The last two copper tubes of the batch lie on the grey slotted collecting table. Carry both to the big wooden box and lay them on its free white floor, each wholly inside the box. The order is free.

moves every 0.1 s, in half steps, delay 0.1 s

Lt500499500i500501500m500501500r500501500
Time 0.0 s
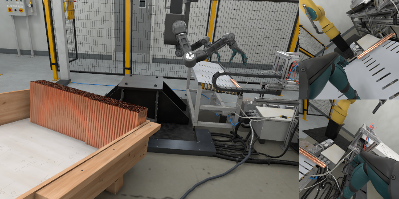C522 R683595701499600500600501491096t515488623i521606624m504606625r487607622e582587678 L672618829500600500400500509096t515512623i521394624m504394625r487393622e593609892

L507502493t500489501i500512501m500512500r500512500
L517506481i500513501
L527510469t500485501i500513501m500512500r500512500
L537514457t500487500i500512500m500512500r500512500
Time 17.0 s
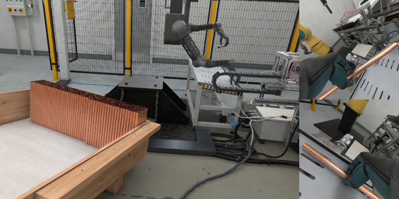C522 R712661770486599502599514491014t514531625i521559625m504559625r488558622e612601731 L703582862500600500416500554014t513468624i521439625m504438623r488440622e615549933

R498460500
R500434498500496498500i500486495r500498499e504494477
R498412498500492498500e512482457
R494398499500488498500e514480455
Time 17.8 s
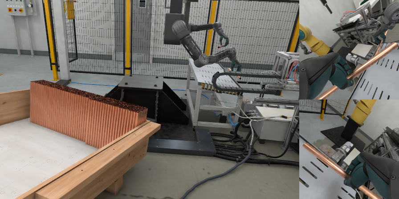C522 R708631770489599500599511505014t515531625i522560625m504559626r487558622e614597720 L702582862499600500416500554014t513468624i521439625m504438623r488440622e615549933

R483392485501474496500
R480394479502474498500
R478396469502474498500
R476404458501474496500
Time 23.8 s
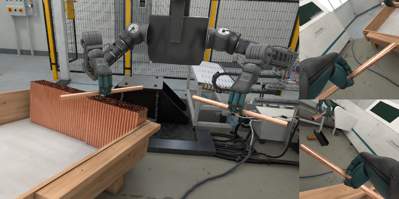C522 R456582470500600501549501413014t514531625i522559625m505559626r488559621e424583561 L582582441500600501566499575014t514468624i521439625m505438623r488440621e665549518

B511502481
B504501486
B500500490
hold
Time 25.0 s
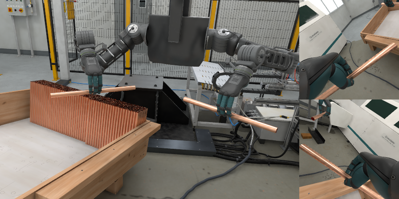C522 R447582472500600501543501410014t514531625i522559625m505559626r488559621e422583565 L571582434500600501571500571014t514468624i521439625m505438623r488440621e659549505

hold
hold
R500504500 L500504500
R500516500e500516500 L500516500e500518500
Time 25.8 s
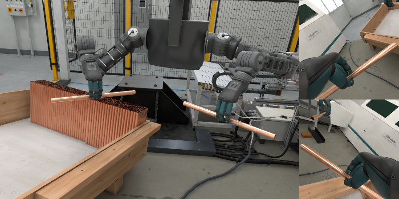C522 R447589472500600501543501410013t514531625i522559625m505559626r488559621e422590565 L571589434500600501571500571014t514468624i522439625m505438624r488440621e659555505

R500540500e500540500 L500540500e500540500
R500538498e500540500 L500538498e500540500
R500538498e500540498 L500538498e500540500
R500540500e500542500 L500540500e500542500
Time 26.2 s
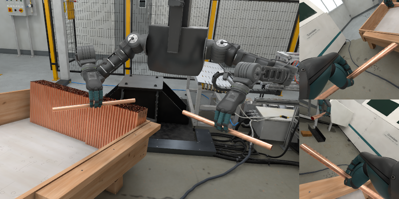C522 R447598472500600501543501410013t514531625i522559625m505559626r488559621e422599565 L571599434500600500571500571014t514468624i522439625m505438624r488440621e659564505

R500540500e500540500 L500540500e500540500
R500538500e500538500 L500538500e500538500
R500530500e499536496 L500530498e500536498
R500516500e499526494 L500516498e500528498
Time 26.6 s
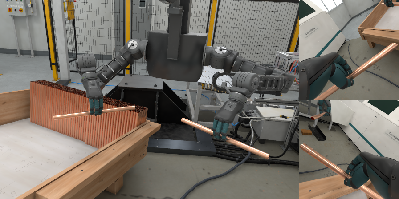C522 R447607472500600501543501410013t514531625i522559625m505559626r488559621e422608565 L571608434500600500571500571014t514468624i522439625m505438624r488440621e659573505

hold
hold
hold
hold
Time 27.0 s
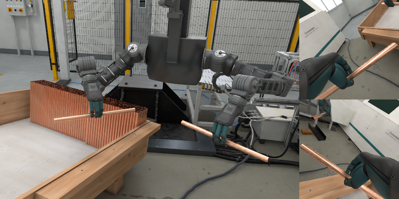C522 R447609472500600501543501410013t514531625i522559625m505559626r488559621e422611564 L571610434500600500571500571014t514468624i522439625m505438624r488440621e659577505

R498500502
R485500517500496500500
R470502536498492502500m500492496
R453510555498490502500
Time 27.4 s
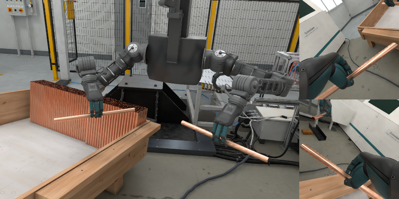C522 R446610473500600501544501410013t514531625i522559625m505559626r488559621e421611566 L571610434500600500571500571014t514468624i522439625m505438624r488440621e659577505

R444516569498488502500
R437526577498484502500
R437536575499482504500
R437550569499484504500
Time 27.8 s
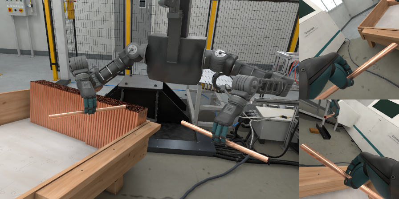C522 R434613488498600499552500415013t514531625i522559625m505559625r488559621e416612582 L571610434500600501571500571014t514468624i522439625m505438624r488440621e659577505

R440562560498484502500e506512578 Li499514495m500502499
R444574551498484502500e516518564
R451584542499484504500
R459592530499484504500
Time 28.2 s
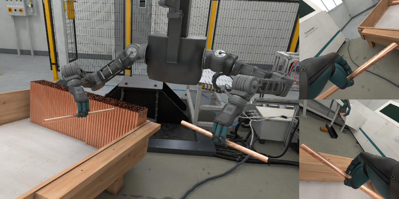C522 R421626501496600496562500422013t514531625i522559625m505559625r488559621e417614600 L571610434500600501571500571014t514468624i521439625m505438623r488440621e659577505

R463596521499484504500 L500498500
R468600514497484505500
R473602507497484505500
R478604502499484504500
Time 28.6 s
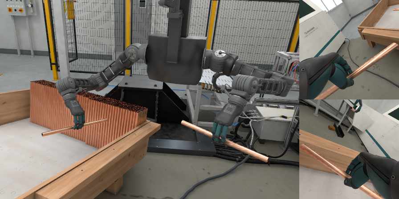C522 R413648507494600494572500430013t514531625i522559625m505559625r488559621e421617607 L571610434500600501571500571014t514468624i521439625m505438623r488440621e659577505

R479604498499482504500
R481604495497482505500
R484604493496484503500
R486606490498490502500
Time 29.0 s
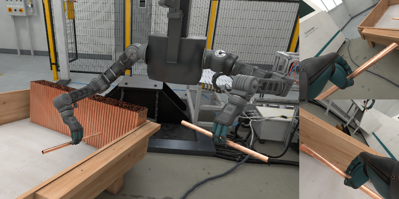C522 R408671507492599491580501440013t514531625i522559625m505559625r488559621e424621604 L571610434500600500571500571014t514468624i521439625m505438623r488440621e659577505

R488604488498494502500
R488604488
R488602488
R488596488500500502500
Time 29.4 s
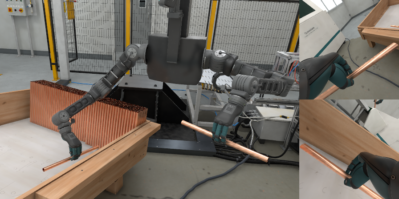C522 R405694504492599490583501445013t514531625i522559625m505559625r488559621e428625595 L571610434500600500571499571014t514468624i521439625m505438623r488440621e659577505

R490584488
R492564489
R495546493
R497524496
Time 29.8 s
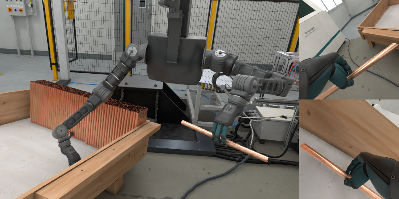C522 R403713502492599490584501445013t514531625i522559625m505559625r488559621e432627582 L571610434500600500571500571014t514468624i521439625m505438623r488440621e659577505

R498506500t502525491i498486495r501498500
hold
hold
hold
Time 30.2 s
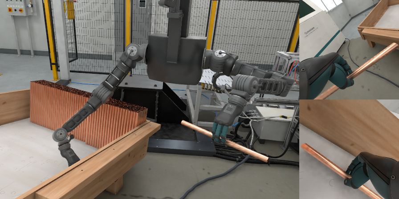C522 R403716502492599490584501445013t514531625i520560626m504559625r488559622e432627579 L571610434500600500571500571014t514468624i521439625m505438623r488440621e659577505

R500504498498504500500
R498508498496508501500
R500510500496508501500
R500510500498508502500
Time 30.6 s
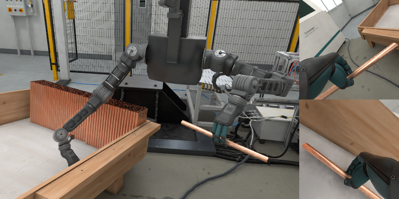C522 R402717502491599489582501442013t514531625i520560626m504559625r489559622e433627579 L571610434500600500571500571014t514468624i521439625m505438623r488440621e659577505

R500510498
R499508496498502500500
R497508496
R498508498
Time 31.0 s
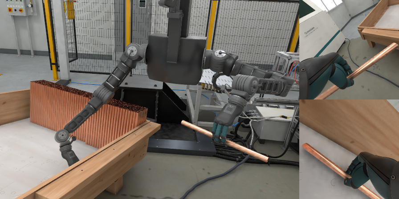C522 R403720501490599488580501439013t514531625i520560626m504559625r489559622e434628579 L571610434500600501571500571014t514468624i521439625m505438623r488440621e659577505

R498508498
R500510498
R500510498
R500508498
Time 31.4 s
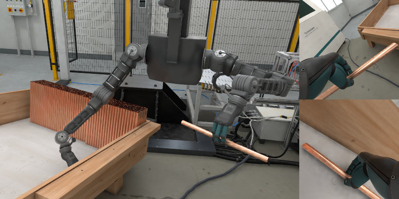C522 R402722501490599487580501439013t514531625i520560626m504559625r489559622e434627576 L571610434500600501571500571014t514468624i521439625m505438623r488440621e659577505

R500508498
R500500500
hold
hold
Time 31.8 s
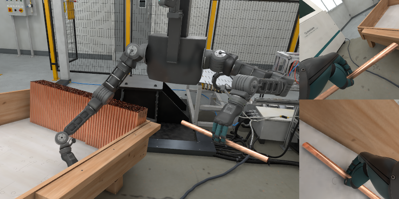C522 R402723501490599488580501439013t515531625i520560626m504559625r489559622e434627575 L571610434500600501571500571014t514468624i521439625m505438623r488440621e659577505

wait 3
R500500498t501519494i500490497m500494498
Rt500506498i500496499m500498499r500499500
Rt500499500i500501500m500501500r500501500
Rt500497500i500503500m500503500r500503500
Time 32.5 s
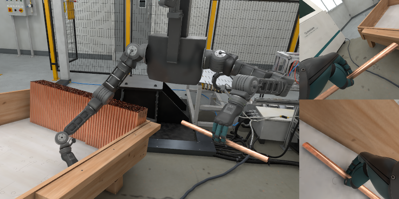C522 R402723501490599488580501439014t515531625i520560626m504560626r489559622e434627575 L571610434500600501571500571014t514468624i521439625m505438623r488440621e659577505

Rt500496500i500505500m500505500r500506500 Lm499502499r501502499
Rt500490499i500513499m500512499r500513500
Ri500514499
Rt500495500i501510500m500507500r499507500
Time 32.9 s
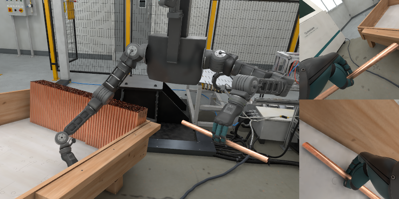C522 R402723501490599487580501439025t514525625i520566625m504565625r488565622e434627575 L571610434500600500571500571014t514468624i522439625m504438623r488439621e659577505

Rt501500500i501501500
hold
R500498500i500497500
R500488500t500501500
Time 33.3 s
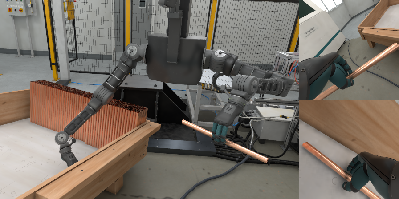C522 R402723501490599487580501439037t515521624i521573625m504573625r488572622e434627575 L571610434500600500571500571014t513468624i522439625m504438623r489439621e659577505

R503476504
R503464508
R505452507
R507432507
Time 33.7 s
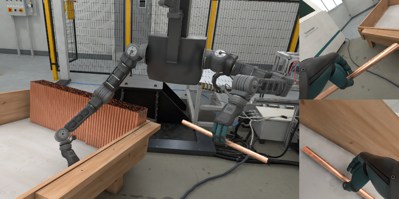C522 R403716502489599488580501439036t515522624i521572625m504573625r488572622e434628581 L571610434500600501571500571014t513468624i522439625m504438623r489439621e659577505

R510416508
R510404510500504498500
R510400510497508494500
R512398508495512495500
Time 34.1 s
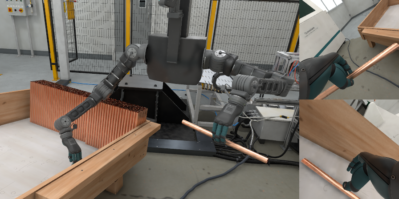C522 R405697504489599487578500438036t515522624i521572625m504573625r488572622e431627595 L571610434500600501571500571014t513468624i522439625m504438623r489439621e659577505

R511398506493514495500
R513400504493514493500
R512400500495516493500 Lr500502500
R512398498495516493500
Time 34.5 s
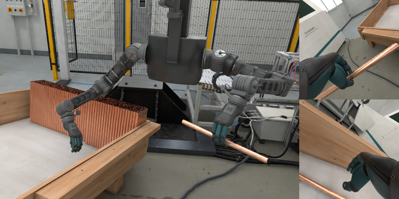C522 R408675505492598484571494430036t515522624i521572625m504573625r488572622e428624607 L571610434500600501571500571014t513468624i522439625m504438623r489439621e659577505

R511398496493514493500
R513400494493514493500
R515398491495516495500 Lt503481493r500504499
R514400487495516495500
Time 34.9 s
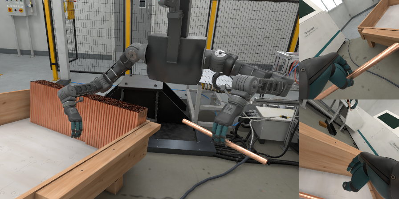C522 R410652504494598480562488422036t515522624i521572625m504573625r488572622e426621612 L571610434500600501571500571014t513468624i522439625m504438623r488438622e659577505

R513402483493514495500
R515410481493512495500
R514420479495512495500
R510438480497510494500
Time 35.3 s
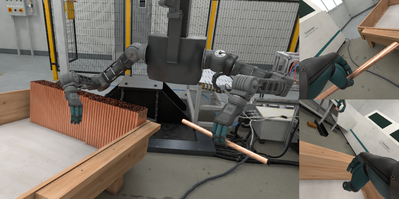C522 R414632500495597476553483417036t515522624i521572625m504573625r488572622e423619611 L571610434500600500571500571014t514468624i522439625m504438623r488439622e659577505

R507458484497506496500
R504480491
hold
hold
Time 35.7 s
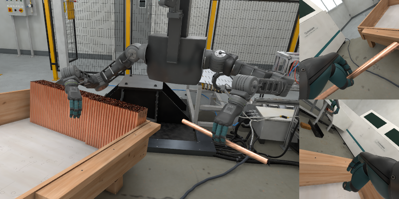C522 R415624497496597475549480415036t515522624i521572625m504573625r488572622e421617607 L571610434500600500571500571014t514468624i522439625m504438623r488439622e659577505

hold
R500500500
B500500499
B500500495
B500500489
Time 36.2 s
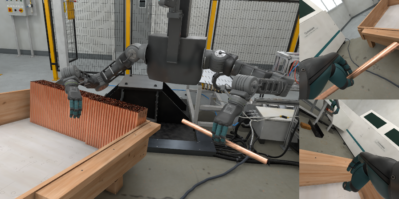C522 R415624497496597475549480415036t515522624i521572625m504573625r488572622e421617607 L571610434500600500571500570014t514468624i522439625m504438623r488439622e659577505

B500500482
B500500476
B500500471
B500500466
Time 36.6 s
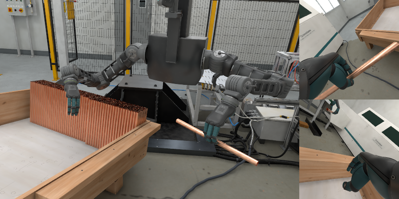C522 R410624505494597475544480412036t515522624i521572625m504573625r488572622e422617614 L562610433500600501575500566014t514468624i522439625m504438623r488439622e655577499

B500500461
B500500455
B500500450
B500500445
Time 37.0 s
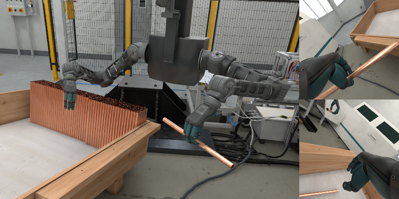C522 R401624522491597476532480407036t515522624i521572625m504573625r488572622e426617628 L542610431500600501583499556014t514468624i522439625m504438623r488439622e644577486

B500500441
B500500437
B500500433
B500500429
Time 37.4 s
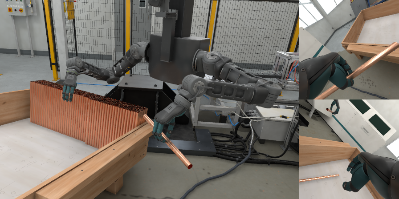C522 R391624550487597478515480403036t515522624i521572625m504573625r488572622e436617648 L514610434500600501592499540014t514468624i522439625m504438623r488439622e624577470

B500500426
B500500424
B500500422
B500500419
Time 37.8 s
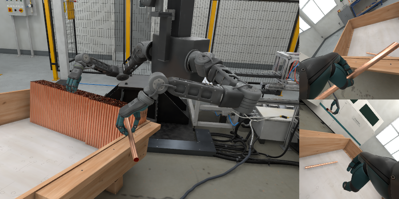C522 R387624585482597482492480402036t515522624i521572625m504573625r488572622e452617670 L480610445501600500598499518014t514468624i522439625m504438623r488439622e596577455

B500500417
B500500416
B500500416
B500500416
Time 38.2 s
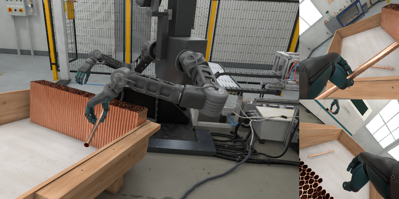C522 R392624624478597487468480407036t515522624i521572625m504573625r488572622e476617690 L446610465501600500600499492014t514468624i522439625m504438623r488439622e562577445

B500500416
B500500416
B500500417
B500500418
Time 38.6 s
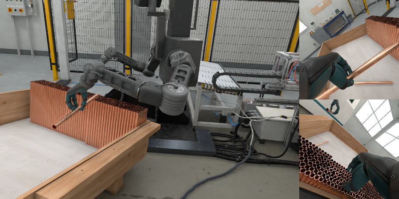C522 R407624662476597493445480419036t515522624i521572625m504573625r488572622e505617703 L418610494501600500594499467014t514468624i522439625m504438623r488439622e525577445

B500500420
Lt502481494i498514495m501502499r500504498 B500500422
B500500425
B500500427
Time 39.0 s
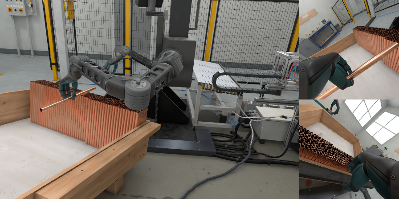C522 R429624692475597499427480434036t515522624i521572625m504573625r488572622e535617709 L400610526501600500584499445014t514468624i520439625m504438623r488439621e491577454

B500500431
Li500514495r500502500 B500500435
B500500439
B500500442
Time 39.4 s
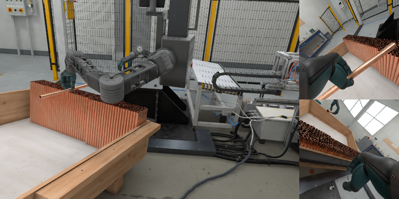C522 R453624713475597504415480451036t515522624i521572625m504573625r488572622e561617708 L391610557501600500571499429014t514468624i520439625m505438623r488440621e464577468

B500500447
B500500452
B500500457
B500500463
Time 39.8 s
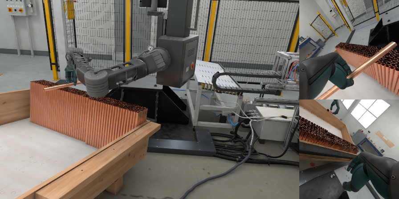C522 R475624726476597508409480465036t515522624i521572625m504573625r488572622e581617703 L388610582501600500559499419014t514468624i520439625m505438623r488440622e446577482

B500500468
B500500473
B500500479
B500500486
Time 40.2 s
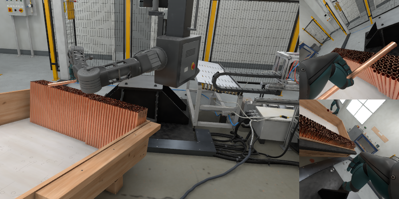C522 R488624732477597510406480474036t515522624i521572625m504573625r488572622e593617699 L388610596501600500551499414014t514468624i520439625m505438623r488440622e436577492

B500500491
hold
hold
L499500496
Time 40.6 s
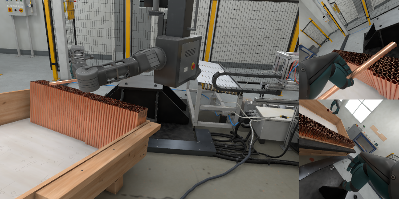C522 R491624733477597511405480476036t515522624i521572625m504573625r488572622e596617697 L389610599500600500549499413014t514468624i520439625m505438623r488440622e433577496

L494508481500498500500
L491520461498496502500
L485532440496492503500
L482544424496492503500
